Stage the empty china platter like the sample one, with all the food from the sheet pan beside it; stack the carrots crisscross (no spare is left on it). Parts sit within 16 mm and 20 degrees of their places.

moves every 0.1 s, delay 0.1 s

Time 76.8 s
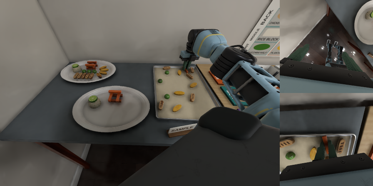C545 R576602411501600500599499517013e578546334 L411528249501600499584500554110e375509191 E468545

R493471496499495501500
R485469491500491500500
R476476484501488500500e530494492
R467484478500487500500
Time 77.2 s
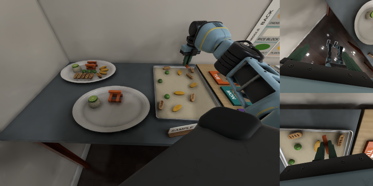C545 R573591409500600500597500524013e582542333 L411528249501600499584500554110e375509191 E468545

R461491474499486500500
R456495472500485500500
R454499470500485501500
R453500469499484501500
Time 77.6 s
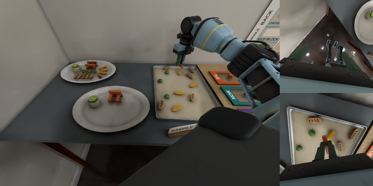C545 R556586398501600501590499544013e591542330 L411528250501600499584500554110e375509191 E468545

R453500470499484500500e495501502
R452501470500484500500e493499503
R452500470500485501500
R453499470499485501500
